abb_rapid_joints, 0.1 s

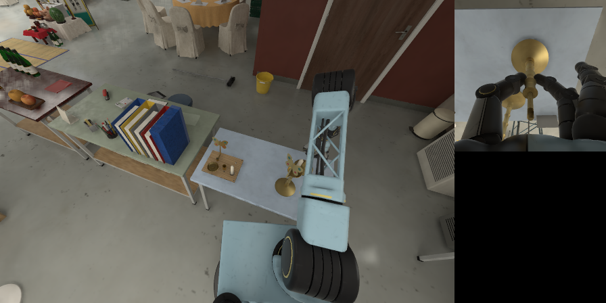R joints 9 66 -23 86 38 35 60, 732 -308 162, 1 -1 -100, -36 -93 1, 12, tips 0 -19 175, 30 94 176, 0 17 177, -30 95 176. Torso joints 730. Base. Camera 14 209 1132, 59 4 -81, 7 -100 0
MoveAbsJ [9.0,66.4,-23.3,86.2,38.4,35.0,59.7], vmax, fine, tool0;
g_MoveTo 12.2;
Set_thumb [0.0,-19.0,174.9];
Set_index [30.3,94.5,176.2];
Set_middle [0.0,16.6,177.3];
Set_ring [-30.3,94.6,176.1];
Set_torso [730.4];
Set_base [0.0,0.0,0.0];

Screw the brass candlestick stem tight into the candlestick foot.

MoveAbsJ [5.6,67.7,-28.4,86.2,45.0,37.5,79.8], vmax, fine, tool0;
g_MoveTo 0.0;
Set_thumb [0.0,-4.0,168.9];
Set_index [30.3,95.0,176.5];
Set_middle [0.0,-6.4,167.3];
Set_ring [-30.3,95.1,176.4];
